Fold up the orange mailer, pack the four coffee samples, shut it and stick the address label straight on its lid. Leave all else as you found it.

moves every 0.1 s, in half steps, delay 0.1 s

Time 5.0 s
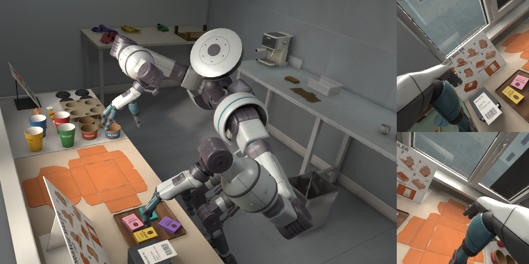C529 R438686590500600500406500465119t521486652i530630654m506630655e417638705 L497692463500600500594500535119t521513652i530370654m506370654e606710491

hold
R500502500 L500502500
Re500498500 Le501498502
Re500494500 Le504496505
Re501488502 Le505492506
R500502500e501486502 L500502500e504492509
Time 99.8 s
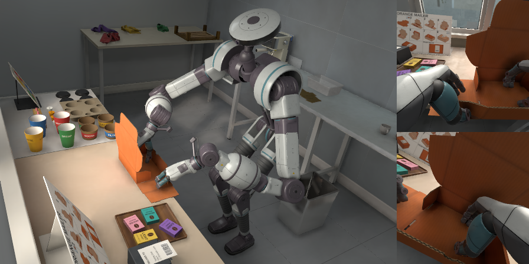C529 R453752619503599489415497447055t521521653i529597655m506596654e464721753 L485749584458582540569500572049t520477653i530408654m506407655e631753588

L431504544500526500500
L452504554500530500500t502499501
Rt501487501 L472504558500524500500t502499501
L487502555500514500500e489500501
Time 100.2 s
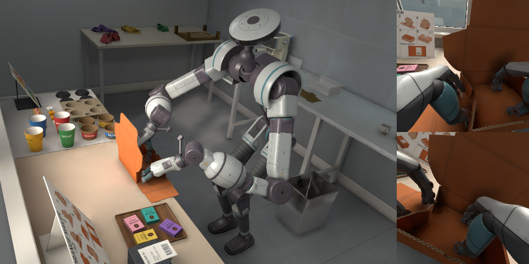C529 R453752619503599489415497448055t522521653i529597655m506596654e464721753 L471749593466582546580500560048t520476653i530408654m506407655e616752585

L497502537t502500500
L499504520
Rm500504501
L498504499t501502500
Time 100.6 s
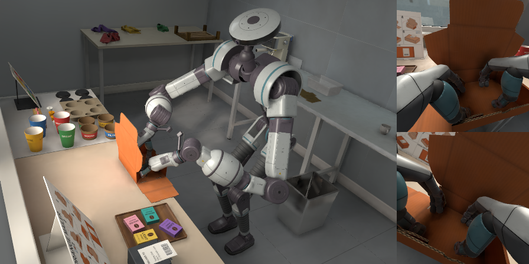C529 R453752619503599489415497448055t522521653i529597655m506596654e464721753 L470749601469582548584500555046t522474653i530408654m506407655e615752585

L507502482t501503500
L520502464
L537498435t500503500
L551498415t499503500
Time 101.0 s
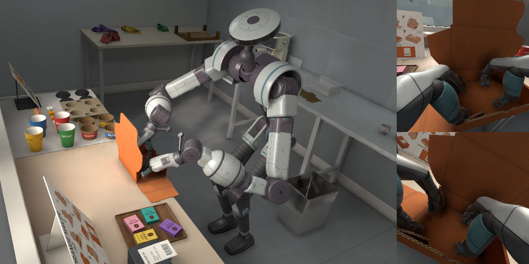C529 R453752619503599489415497448056t522521653i529597655m506596654e464721753 L471749600469582548584500555047t523475653i530408654m506407655e617751584

Rm499504502 L564498418503494505500t499502500
L572502437507488511500t499500500
Rt501487501 L579506462508480515500t499499500
Rm500504501 L585510478510474519500
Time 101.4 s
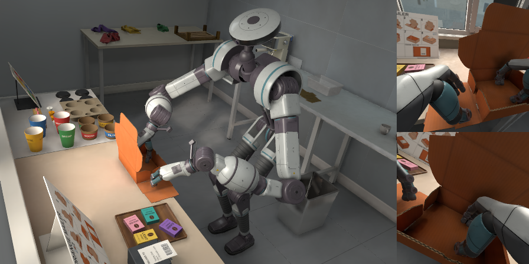C529 R453752619503599489415497447056t521520653i529597655m505596655e464721753 L485748583463580548581502558049t522478653i530408654m506407655e634747580

L587518484513472522500
Rm500505501 L587524484515472523500
L585530483513472522500
L582534481512472520500
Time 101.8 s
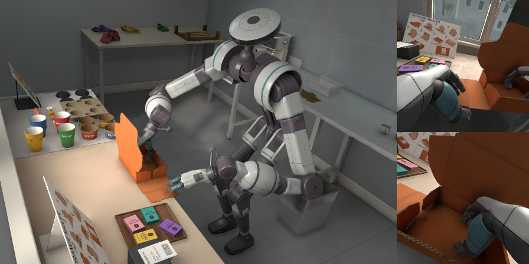C529 R453752619503599489415497447056t521520653i529597655m505596655e464721753 L502750579443568546568508573048t521477653i530408654m506407655e659748597

L567532483510476516500
L549534486508482512500m499502500
Rm500504501 L522516493505490507500
hold
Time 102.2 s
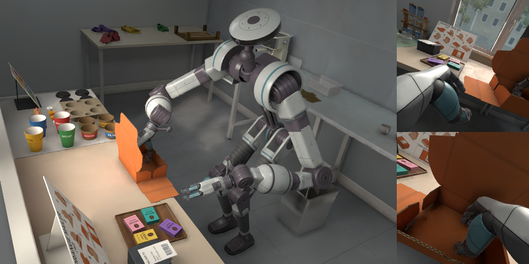C529 R453752619503599489415497447056t521520653i529597655m505596655e464721753 L516754576428557539554511584048t521477653i530408654m506407655e675747617

hold
hold
L491520495
Rt501487500m501505500 L485536495
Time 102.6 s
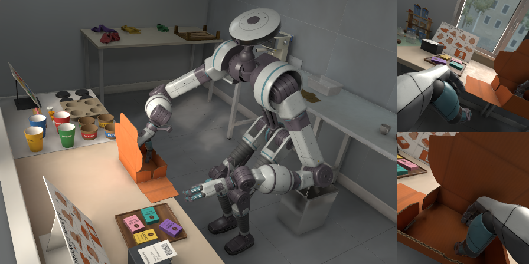C529 R453752619503599489415497447056t521520653i529597655m506596655e464721753 L517754575427556539552511585048t521477653i530408654m506408655e676747619

L474544499500502500500
L463540503500504500500
Rt500492501i500499500m500502501 L462514504500508494500
Rt500503501i500495500m500498500 L467484501496512489500
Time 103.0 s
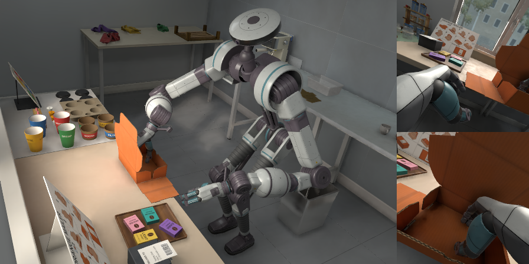C529 R453752619503599489415497448056t522520652i529597655m506597654e464721753 L514761576427556539553511584048t521477653i530408654m506408655e673749618

Rt501511500i500492499m500496500 L476452498493518484500
Rt501515499i500490499m500494499 L481436494491526479500
Rt501511499i500496499m500495499 L481432497490530475500
Rt501506500i500501500m500498500 L479436500491530474500
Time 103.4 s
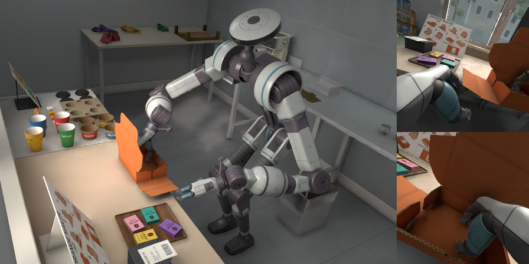C529 R454752620503599489415497447048t521523652i529589654m506595654e464721753 L509754576438564545564508576048t521477653i529409654m506408655e668746601

Rt501503501i500505501m500501501 L473442504491530474500i501498501
Rt501501501i500505501m500502501 L472446505491532474500
Rt501499501 L474448506489532475500i501498500
Ri500503500m500503501 L474450506488530480500i500498500
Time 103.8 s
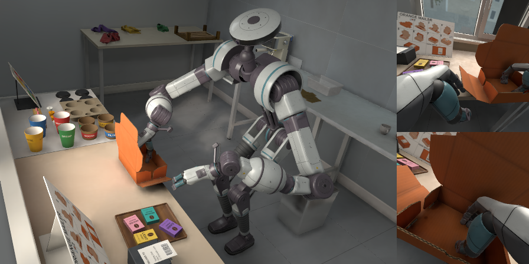C529 R454752620503599490415497447047t520524652i529591654m506592653e464721753 L506743577458576550578502563048t521477653i530409655m506408655e658734574

Rt501499501 L474458509486530488500
Rt501498501m500504501 L474468512484530500500i500498500
Ri500501500 L473478514484530510500
L473484514483530514500
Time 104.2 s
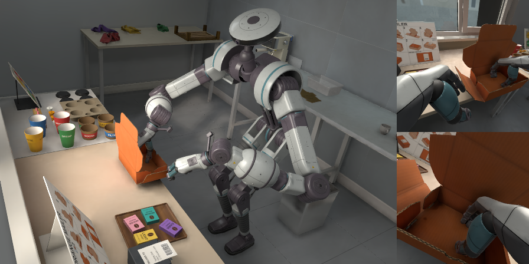C529 R454752620504599490415498447050t521523652i529594654m506592653e464721753 L502733580479585548591499542048t521477653i530407655m506408655e646726560

Rt501498501 L473484514483530517500
L471486515482530519500
Ri500501500 L470490517483530517500
L469494518483530517500e473508498
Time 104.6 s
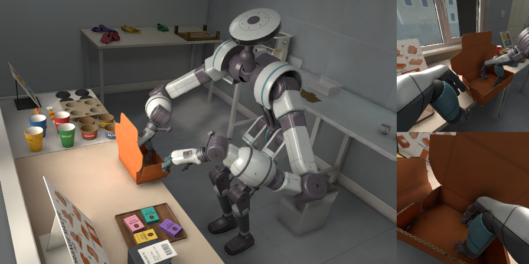C529 R454752620504599490415498447050t521523652i529595654m506593653e464721753 L498729583478588541597514521049t521477653i530407655m506408655e642725557

L469496518483528517500i500500499
L468496520483528517500
L466498518483530517500
L466500518483530517500i500500501
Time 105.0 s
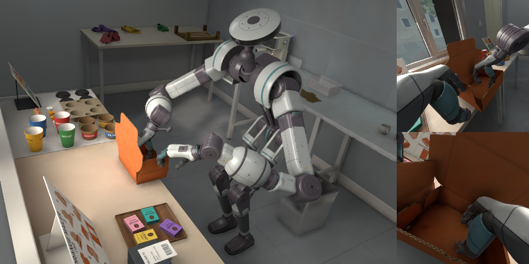C529 R454752620503599490415498447051t521523652i529596654m506593653e464721753 L492728587475591534596528497048t521477653i530408654m506408655e636726556

L467504517483530517500
L467506517483530517500
Rt501498501 L467510514483530517500
L467512514481528516500i500499500
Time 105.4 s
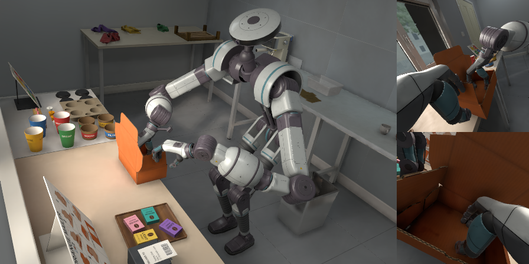C529 R454752620503599490415498447051t521523652i529596654m506593653e464721753 L486727591470591528588537472048t521477653i530409655m506408655e629726556

L467514511481528516500i500498500
L468518512483530517500i500496501
L469522508483530517500i500495501
L471524507481530516500
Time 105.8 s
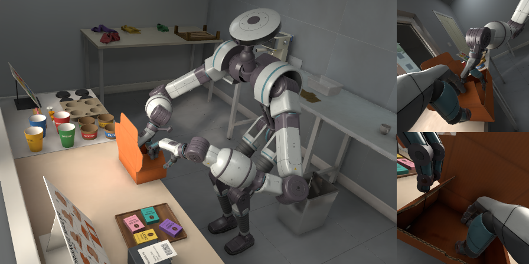C529 R454752620503599490415498447051t521523652i529596654m506593653e464721753 L480729593464591523575543449047t521477653i530411654m506408655e622728556

L472526505481528516500i500496500
L475528505483528514500
L476534503483530514500i500497500
L476538501481528516500
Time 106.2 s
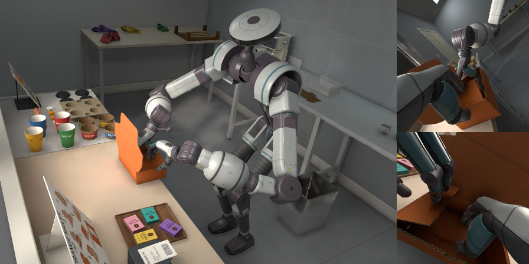C529 R454752620503599490415498447051t521523652i529596654m506593653e464721753 L475733595458589519559543431048t521477653i530407655m506408655e616729557

L480538499479520509500
L484536497477512499500i500501500
L487526497480504493500
L490520497484498491500i500502500
